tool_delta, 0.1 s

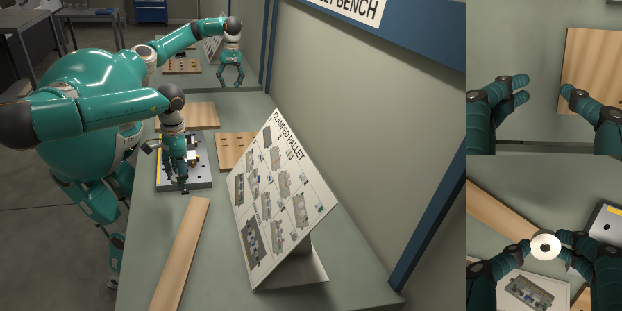R -138 534 665, 0 100 -1, -52 1 86, 27, tips 0 -22 145, 12 21 146, -12 21 147. L 2 487 1264, -1 100 0, -98 -1 -18, 36, tips 0 28 146, 12 -26 146, -12 -26 147. Base. Camera 663, 2 56 83, 100 -3 0

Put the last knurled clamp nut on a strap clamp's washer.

R472550499500499454486t500513496i500490497m500489497 L500500500500500500501t500500500i500500500m500500500 B500500500
